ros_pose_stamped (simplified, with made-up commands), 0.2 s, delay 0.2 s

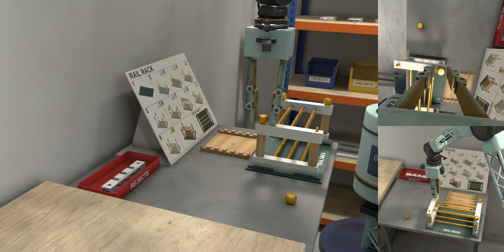R 719 -176 967, 0 0 -100, 33 -94 0, 42. Base. Camera 1700 452 1316, -69 -65 -32, -69 72 3
pose: {position: {x: 0.7193, y: -0.1763, z: 0.9675}, orientation: {x: -0.986, y: -0.170, z: 0.000, w: 0.001}}
gripper: {position: 0.0418}
base: {forward: 0.0000, left: 0.0000, turn_left: 0.000}

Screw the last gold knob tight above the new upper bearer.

pose: {position: {x: 0.7193, y: -0.1756, z: 0.9892}, orientation: {x: -0.984, y: -0.175, z: 0.000, w: 0.001}}
base: {forward: 0.0000, left: 0.0002, turn_left: 0.000}
